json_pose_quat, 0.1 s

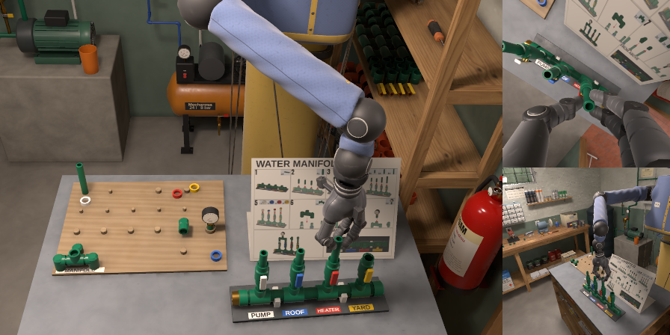R 869 141 1069, -2 3 -100, -65 76 4, 9, tips 0 -16 177, 15 15 178, -15 16 178. Base. Camera 1747 -44 2092, -73 -3 -68, -8 100 5
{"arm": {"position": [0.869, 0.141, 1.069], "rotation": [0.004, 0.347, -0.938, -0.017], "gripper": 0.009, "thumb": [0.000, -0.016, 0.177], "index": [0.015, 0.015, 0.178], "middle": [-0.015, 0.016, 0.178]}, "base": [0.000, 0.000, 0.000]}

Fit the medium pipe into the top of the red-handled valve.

{"arm": {"position": [0.869, 0.141, 1.062], "gripper": 0.000, "thumb": [0.000, -0.013, 0.176], "index": [0.015, 0.014, 0.177], "middle": [-0.015, 0.014, 0.177]}}
